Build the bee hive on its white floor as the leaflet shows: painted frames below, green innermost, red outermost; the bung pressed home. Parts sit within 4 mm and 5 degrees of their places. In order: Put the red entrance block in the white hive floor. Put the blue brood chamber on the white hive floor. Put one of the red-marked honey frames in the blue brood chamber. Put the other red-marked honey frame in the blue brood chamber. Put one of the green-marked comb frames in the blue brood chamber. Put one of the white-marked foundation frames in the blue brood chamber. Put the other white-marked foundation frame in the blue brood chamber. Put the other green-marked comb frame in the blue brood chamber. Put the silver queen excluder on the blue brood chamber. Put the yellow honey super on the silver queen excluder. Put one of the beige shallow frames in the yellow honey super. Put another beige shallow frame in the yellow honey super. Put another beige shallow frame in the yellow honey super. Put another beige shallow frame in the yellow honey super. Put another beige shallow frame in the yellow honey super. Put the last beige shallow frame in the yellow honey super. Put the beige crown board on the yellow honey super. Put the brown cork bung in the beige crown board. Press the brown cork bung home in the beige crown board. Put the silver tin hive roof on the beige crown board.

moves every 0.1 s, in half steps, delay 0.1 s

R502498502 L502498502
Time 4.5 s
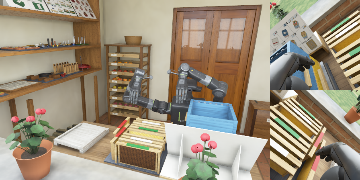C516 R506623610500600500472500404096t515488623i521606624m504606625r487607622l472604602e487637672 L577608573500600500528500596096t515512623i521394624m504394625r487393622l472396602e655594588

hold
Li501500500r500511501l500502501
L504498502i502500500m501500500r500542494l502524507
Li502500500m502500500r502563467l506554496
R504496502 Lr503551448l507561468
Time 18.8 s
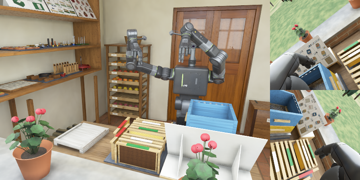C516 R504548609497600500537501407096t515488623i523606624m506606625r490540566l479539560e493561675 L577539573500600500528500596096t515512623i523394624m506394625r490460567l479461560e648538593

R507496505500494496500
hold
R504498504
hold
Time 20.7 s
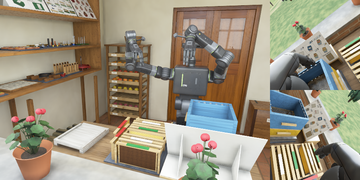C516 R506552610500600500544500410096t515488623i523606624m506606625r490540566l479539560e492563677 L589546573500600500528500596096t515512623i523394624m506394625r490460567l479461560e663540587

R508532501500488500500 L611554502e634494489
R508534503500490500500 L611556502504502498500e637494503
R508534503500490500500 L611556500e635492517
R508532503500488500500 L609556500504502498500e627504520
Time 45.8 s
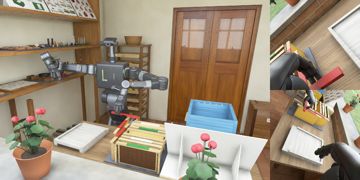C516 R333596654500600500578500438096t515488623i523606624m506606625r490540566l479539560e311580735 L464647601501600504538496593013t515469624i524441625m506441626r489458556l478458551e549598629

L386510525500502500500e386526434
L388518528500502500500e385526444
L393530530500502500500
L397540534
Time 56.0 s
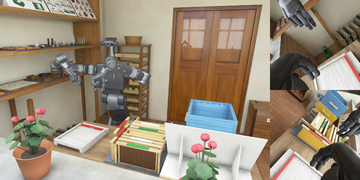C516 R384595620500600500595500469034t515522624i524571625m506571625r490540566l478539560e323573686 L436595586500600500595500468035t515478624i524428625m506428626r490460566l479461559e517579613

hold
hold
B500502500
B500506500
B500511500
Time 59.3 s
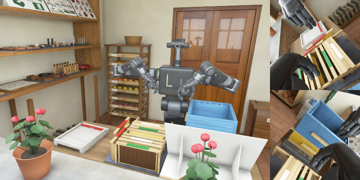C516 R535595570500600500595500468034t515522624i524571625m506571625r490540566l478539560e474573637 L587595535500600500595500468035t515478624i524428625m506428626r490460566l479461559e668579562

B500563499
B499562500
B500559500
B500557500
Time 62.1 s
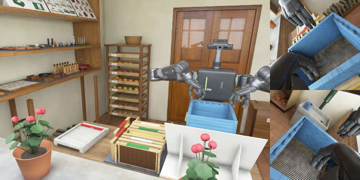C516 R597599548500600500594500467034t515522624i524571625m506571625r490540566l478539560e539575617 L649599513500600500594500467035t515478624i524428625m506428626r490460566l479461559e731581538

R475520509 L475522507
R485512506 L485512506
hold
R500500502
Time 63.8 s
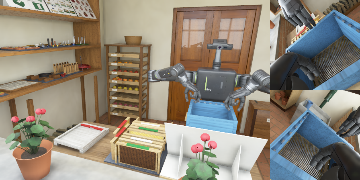C516 R593602549500600500594500467034t515522624i524571625m506571625r490540566l478539560e538578620 L645603514500600500594500467035t515478624i524428625m506428626r490460566l479461559e729583537

R502514502 L502514500
R502522502 L504522500500502498500
R502526502 L504524500
R500528502 L502526502
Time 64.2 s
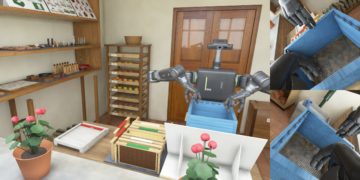C516 R593606549500600499594500466034t515522624i524571625m506571625r490540566l478539560e537580621 L645606514500600500594500466035t515478624i524428625m506428626r490460566l479461559e729585537

R500526502 L502526502
R502526502 L502526502
R502522502 L502522502
R502516502e498500504 L502518502
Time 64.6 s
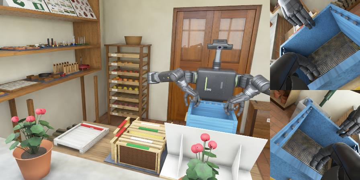C516 R593611549500600500594500466034t515522624i524571625m506571625r490540566l478539560e537582621 L645611514501600500594499466035t515478624i524428625m506428626r490460566l479461559e730588537

R502510502 L502512502
hold
hold
hold
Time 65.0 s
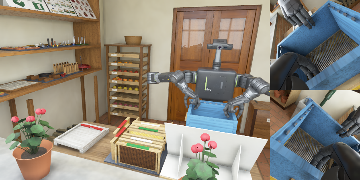C516 R593613549500600499594500466034t515522624i524571625m506571625r490540566l478539560e536582622 L645614514501600500594499466035t515478624i524428625m506428626r490460566l479461559e731589537

Rt500503500i500497500m500497500 Lt500498500i500503500m500503500
Rt500505500i500495500m500495500 Lt500495500i500505500m500506500
Rt500505500i500495500 Li500505500
Rt500504500i500495500m500495500 Lt500496500i500505500m500506500
Rt500504500i500495500m500495500 Lt500496500i500505500m500506500
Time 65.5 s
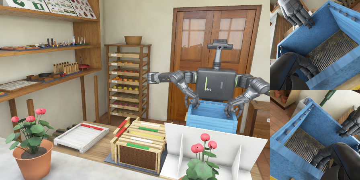C516 R593613549500600499594500466025t515527624i524566625m506567625r490540566l478539560e536582622 L645613514501600500594499466025t515474624i524433625m506434626r490460566l479461559e731589537

Ri500495500m500495500 Lt500496500i500505500m500506500
Rt500504500i500495500m500495500 Lt500496500i500505500m500503500
Rt500504500i500495500m500495500 Lt500496500i500506500m500500499
Rt500501500i500499500m501500500 Lt500496500i500500499
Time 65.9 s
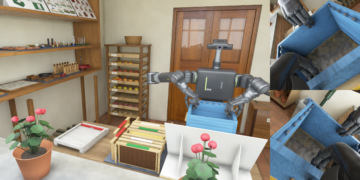C516 R593613549500600499594500466016t515530624i524561626m506561626r490540566l478539560e536582622 L645613514501600500594500466016t515470624i524438626m506438626r490460566l479461559e730589537

Rt501514495i499492497m500493496r500500499l501500499 Lt500499500i500502499m500503499
Rt503529488i497485494m499486493r500500497l501500497 Lt502485495i498510496m500510496r500500499l500500499
Rt505539480i496480491m498481490 Lt503471488i497518494m499517493r500500497l500500497
Rr500500497l501500497 Lt505462480i496523491m499521489l501500497
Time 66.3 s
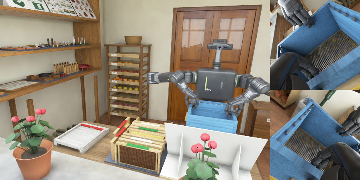C516 R593614549500600500594500466012t515533624i523560625m504560625r490540564l479539557e536582622 L645614514501600500594499466012t515467624i524439625m506439625r490460564l478461558e730589537

R502494502i497479491m501481490r500500497l501500498 L504494502r500500497
R502488500l501500498 L504488502m501520490r500500497l501499498
R502472498r500500497l500500498 L504472502t506462480l501500498e500480500
R503458494 L504458496i495522490r500500497l500500498
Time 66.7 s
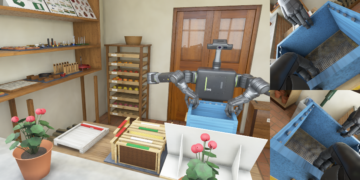C516 R593613549500600500594500466012t513533624i518559625m501560625r490540561l479539555e536581622 L645613514501600501594499466011t516467624i525440626m505440625r490460561l479460555e730588537

R505454475r500501497l500500498 L505454475t503462480l500500498
R505462451 L507462453r500499497l500500498
R506476427500500500500 L506476429
R505488417t506537481r500501498l500501499 L507486419500498500500r500499498l500499498
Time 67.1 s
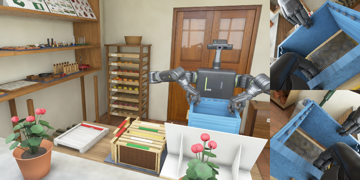C516 R593606540500600500594500466012t513533624i518559625m501560625r490540558l479539553e541579613 L646606505500600500594500466011t516467624i525440626m507440625r490459558l479460553e725583537

R506494427e541490437 L506494429
R504494447e531490456 L507494451
R504490477t505537481i502479491m504480490r499501499l500501499e519492474 L506490477m498519490r500499499l500499499
R504492498e509494489
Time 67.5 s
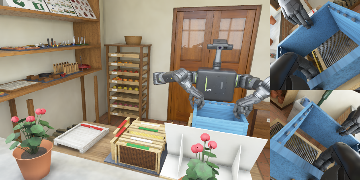C516 R594606528500600500594500467012t513533624i519559625m501560625r490541556l478541552e547578604 L646606493500600501594500467011t516467624i525440626m507440625r490458557l478459551e718580536

hold
hold
R500492502
B500499500
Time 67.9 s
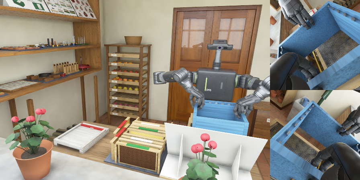C516 R594606528500600500594500466011t513533624i524559625m500559625r490542556l478541551e547577605 L646606494500600500594500467011t516467624i525440626m507440625r490458556l478458551e718581536

L502496502 B500496500
Rt504538481i497480491m505480489r500501500l500501500 B501491500
B501487499
B501482499
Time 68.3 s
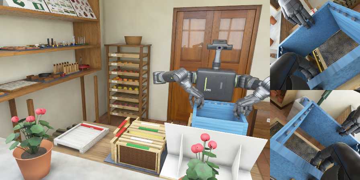C516 R592606529500600500594500466011t515532624i528558625m504559625r490542556l478542551e544577605 L644606494500600501594500467011t516467624i525440626m507440625r490458556l478458551e715581537

Rm501481489 B501477499
B502473499
B502469499
B502465499
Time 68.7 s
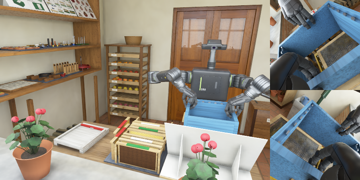C516 R580606532500600500594500465011t514532624i529558625m502559625r490543556l478542551e533577609 L632606497500600500594500466011t516467624i525440626m507440625r490458556l478458551e704581540

Rt504539480i490480490m503480489 B502461499
B503458498
B503453498
Rt502539480i488478489m499483491 B503450498
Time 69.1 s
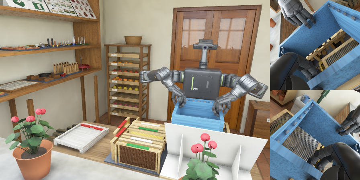C516 R563606537500600500594500465011t516532624i531558625m507558625r490543556l478542551e516577614 L615606502500600501594500466011t516467624i525440626m507440625r490458556l478458551e686581544

B503446498
B503444497
Rt506538480i496479490m501481489 B503441497
B504439498
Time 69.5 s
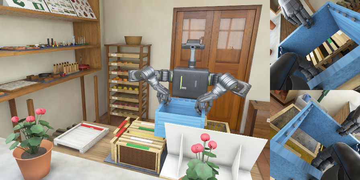C516 R540606544500600500594500465012t512532624i521559625m505559625r490543556l478542551e494577622 L592606509500600500594500465011t516467624i525440626m507440625r490458556l478458551e663581551

Ri499480491m500482490 B504436498
Rt507539480i501482492m497485492 B504435497
B504432497
B504432497
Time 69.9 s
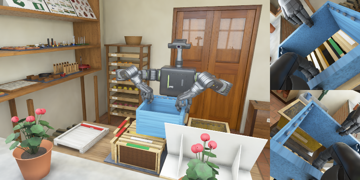C516 R513606553500600500593500464012t513532624i521558625m508559625r490543556l478542551e467577630 L564606517500600500594500465011t516467624i525440626m507440625r490458556l478458551e636581558

B504431497
Rt507539480m497483491 B504429497
B505429498
B504429497
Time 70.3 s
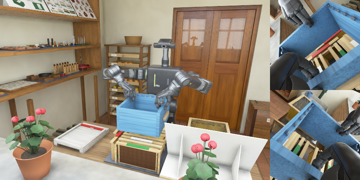C516 R484606562500600500593500463012t513532624i521558625m509559625r490543556l478542551e439577640 L535606526500600500593500464011t516467624i525440626m507440625r490458556l478458551e608581566

B504429497
Lm498518491r500499500 B504429497
B504430498
Rt508539480i499481492 B504433497
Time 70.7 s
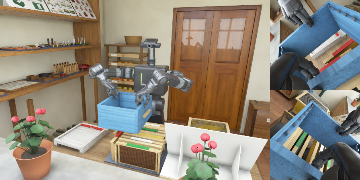C516 R455606571500600500593499462012t514532624i521558625m510559625r490543556l478542551e411577650 L505606535500600500593500463011t515466624i524440626m503440625r490457556l478458551e578581575

B504435497
B504436497
Lm502519490 B504438498
B504439498
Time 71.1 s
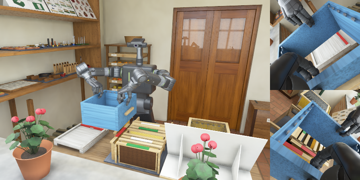C516 R428606580500600500592499462012t516532624i525558625m510559625r490543556l478542551e385577659 L479606543500600500592500462011t514466624i524440626m501440625r490457556l478458551e552581583

B503441498
Lt504462480m506520490 B503444498
B503449498
B503452498
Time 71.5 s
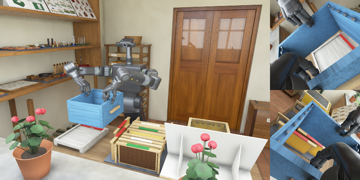C516 R405606588501600499592499461012t516532624i525558625m510559625r490543556l478542551e362577667 L455606551501600500592500461011t514467624i524440626m500440625r490457556l478458551e529581590

B503455498
Rt507539479m495482490 B503459498
Lt503462480i495523489m505521489 B502462498
B502467499
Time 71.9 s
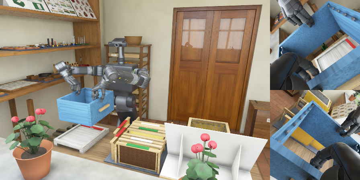C516 R388606594501600500592499461012t516532624i525558625m510559625r490543556l478542551e345577673 L438606557500600501592500461011t515467624i526440626m501440625r490457556l478458551e512581595

B502471499
Li489523489m502518491 B502475499
B501479499
B501484500
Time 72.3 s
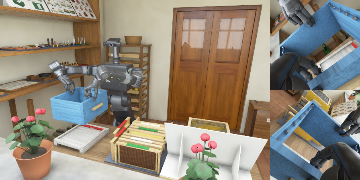C516 R377606598501600500592499461012t517532624i526559625m510559625r490543556l478542551e335577677 L427606560500600500592500461011t514467624i527441625m503441626r490457556l478458551e501581599

Lt503461479m502519489 B500489500
B500493500
Lm500518491
Lm496514494
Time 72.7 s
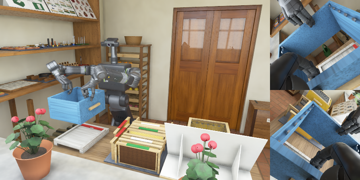C516 R374606599501600499592499461012t517532624i526559625m510559625r490543556l478542551e332577678 L424606562500600500592500461011t513467624i525441625m509440626r490457556l478458551e498581600

Lt505461480m497515493
Rt507539479i494480491m495481490 Lt507462480m499518491
hold
hold
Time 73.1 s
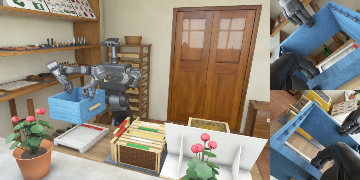C516 R374606599500600500592500461012t515533624i520559625m503559625r490543556l478542551e332577678 L424606561500600501592500461011t512467624i525441625m506440626r490457556l478458551e498581600

Rt510539479m502482490
hold
hold
R503498508500500500500 L503498508500500500500t508461479
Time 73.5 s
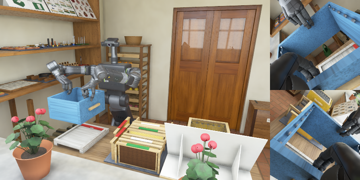C516 R374606599500600500592500461012t514533624i518559625m502559625r490543556l478542551e332577678 L424606561500600501592500461011t512467624i525441625m505440626r490457556l478458551e498581600

R502504514 L502504514
R501516524500502500500t509539480m503482491 L500516522500502500500
R501528530500506500500 L499530526500504500500
R501548530 L499548526
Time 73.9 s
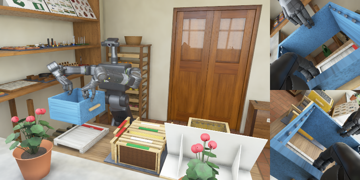C516 R374610602501600500592499461012t515533624i518559625m505559625r490543556l478542551e330580681 L424610564500600501592500460011t512467624i525441625m505440626r490457556l478458551e500584599

R501562524 L500564520500502500500
R502578514500502502500t506538480m500482490 L501578512
R501584506e495532509 L501584506t509461479i495525488
R502586504 L502586504e506540503
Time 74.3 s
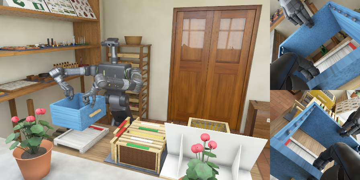C516 R374625605500600500592500460012t516533624i518559625m506559625r490543556l478542551e327587685 L423625567500600501592500460011t512467624i524441625m505440626r490457556l478458551e503593600

R500582504 L502584504e502538504
R502576504 L502574504t510461479i499522490e503534506
R502566504 L502566504e496532504
R502552504 L502550502i501521491
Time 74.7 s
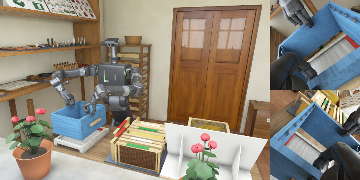C516 R374641605500600500592500460012t516533624i519559625m506559625r490543556l478542551e327593686 L423641567500600501591501459011t512467624i516441625m505440626r490457556l478458551e505600601

R502536502t505538480m499481490 L502536502i504519492m500518490
R500522502 L502522502
R500510502 L502512502i503521491
R502500504t506538480i502479491m503483491
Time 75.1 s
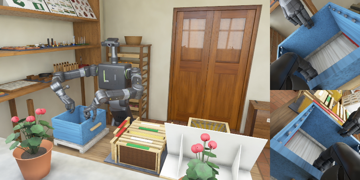C516 R374648605500600500592500460011t514533624i518559625m502559625r490543556l478542551e327596686 L423648567500600501591501459011t515467624i523441625m504441625r490457556l478458551e504603601

Lt506461479i497523490m501518491
Li491524488
Rt501539480i495484493m496481489
R500494504 Lt505461479i497523489m504521489
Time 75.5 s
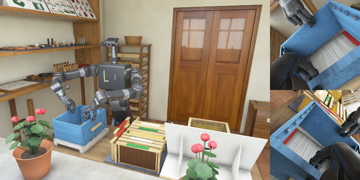C516 R374648605500600500591500459011t519532624i527559625m511559625r490543556l478542551e327596686 L423648567500600501591501459011t516468624i525441625m501441626r490457556l478458551e504604601

R500496502498500502500 L502494500498500500500
R500498498496500504500 L502496498494500503500
R500500498494500505500 L502500498492498505500t504461479i499521490m501518490
R500504498494498505500 L504504498492498505500
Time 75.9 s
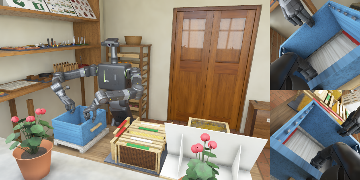C516 R374648604499600498591500459012t517532624i524559625m511559625r490543556l478542551e327596686 L423649566498600499591501459011t516467624i518441625m504441626r490457556l478458551e505604602

R500506500496498504500 L502506500t503461479i502520491
R502508502i496483493m494480489 L502508500i504519492m503520489
R502506502 L502506500i502521491
R502504504 L502504502t503461479i497522490
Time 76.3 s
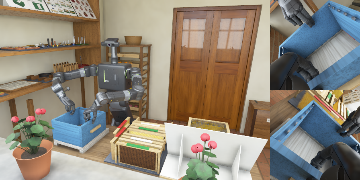C516 R374651604497600496592501460012t517533624i523559625m509559625r490543556l478542551e328597686 L423651566497600497591502460011t516468624i525441625m504441625r490457556l478458551e506606602

R500502502 Li495523489m501518491
hold
R500502502500500500500 L502500500i499521491m500516492
hold
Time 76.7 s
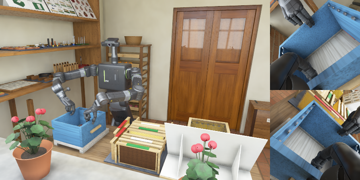C516 R374651604497600496592501460011t516533624i523559625m509559625r490543556l478542551e328597686 L423651566497600497592502460011t515467624i522441625m508441626r490457556l478458551e506606602

Lt503461479i498521490m497515493
R500506502t502530487i498486495m496484492 L502504504t501469486i491519491m498511495
Rt500511497i500495499m498494498 Lt500488497i494507498m500504499
Rt500499500i500501500m501500500 L502504502t501500500i498499500m501500500
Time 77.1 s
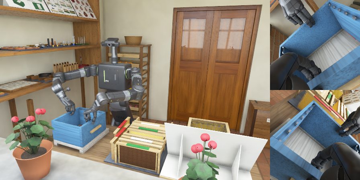C516 R374651604498600496592500460012t516532624i523559625m507559625r490543556l478542551e328598686 L423651566497600497592501460012t514468624i526441625m508440626r490457556l478458551e506606602

Ri500501500m502501500 Lt501501500i501499500m501499500
Rt500499500i499502500m501502500 Lt501501500i500498500m500498500
Rt500498500i500502500m501502500 Lt500502499i500498499m500498499
Rt500495500i500505500m500505500r500499501l500499501 Lt500505499i500495499m500495499r500501501l500501501
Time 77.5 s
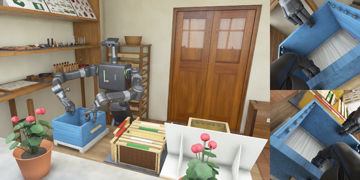C516 R374652604497600496592501460017t516530624i523562626m509562625r490543556l478542551e328598686 L423652565497600497592501460017t515470624i527438625m508438626r490457556l478458551e505606602

Rt500495500i500507500m499507500r500499504 L502496504t500506500i498493500m499493499r500502504
R502496504t499497500i500504500m498505500l501498503 Lt500503501m499495500l501502505
Rm498502500r500499507l501498506 Li497498500m498498500r500501507l501501504
Rl501499504 Ll501502504
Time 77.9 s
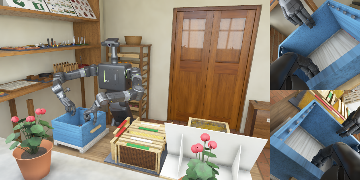C516 R374652604497600496592501460028t515525624i523568626m507568625r490541561l478540555e328598686 L423652566497600497592501460028t515475625i525432625m507432625r490459561l478461555e506606602

Rr500499505l500500503 Lr500500504l500500504
R502496502r500500502l500500502 L502496502l500500504
R502494502 L502494502r500500502l500500502
R502488502r500500501 L502488500l500500501
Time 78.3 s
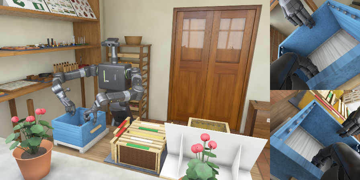C516 R374652604497600496592501460028t515525624i523568626m507568625r490540565l478540558e328598686 L423652566497600497592501460027t515475625i524432625m506432625r490459565l478461559e506606602

R500474502l501500501 L502474502
R500460502 L500460502
R502448502 L500446502
R502442504 L502444502
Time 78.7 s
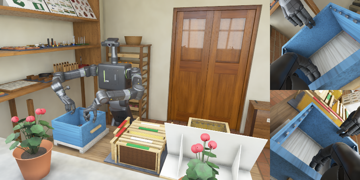C516 R374646604497600496592501460028t515525624i523568626m507568625r490540566l479539559e327595686 L423646565497600497592501460027t515475625i524432625m506432625r490459566l478461559e506603601

R502448502 L502448502e502472496
R502462502e500476496 L502462502
R502478502e501484494 L502478502
hold
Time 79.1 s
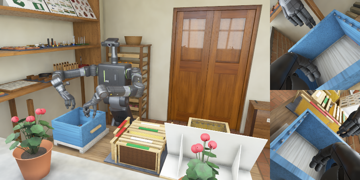C516 R374638604497600496592501460028t515525624i523568626m507568625r490540566l479539559e327591686 L423638565497600497592501460027t515475625i524432625m506432625r490459566l478461559e506599601

hold
hold
hold
R502488502 L515498506
R502478502 L531498509500498502500
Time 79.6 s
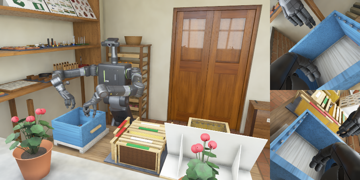C516 R374638604497600496592501460028t515525624i523568626m507568625r490540566l479539559e327591686 L423638565497600497591501460027t515475625i524432625m506432625r490459566l478461559e507599601

R502456502 L562498513
R502438502 L587498519502496502500
R502418502 L605500525504496502500
R502410504 L610500526504494502500
